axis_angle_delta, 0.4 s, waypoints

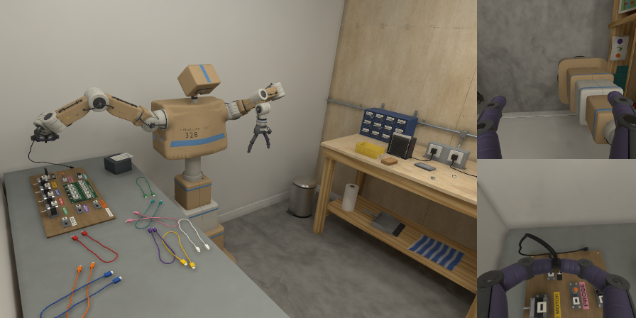R -195 -743 240, -78 2 -63, 6 100 -5, 4, tips 0 -12 129, 0 9 131. L 313 262 194, 0 0 -100, 0 -100 0, 126, tips 0 75 146, 0 -74 147. Base. Camera 1569 -869 814, -73 57 -38, 60 80 6

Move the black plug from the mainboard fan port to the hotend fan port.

right position: -4.8 -2.1 -15.9; rotation: 0.48 -0.56 0.67 5.9; gripper: 0.0; thumb: 0.0 1.5 -1.0; index: 0.0 -2.5 -2.0
left position: 0.0 0.0 0.0
base: 0.0 0.0 0.0
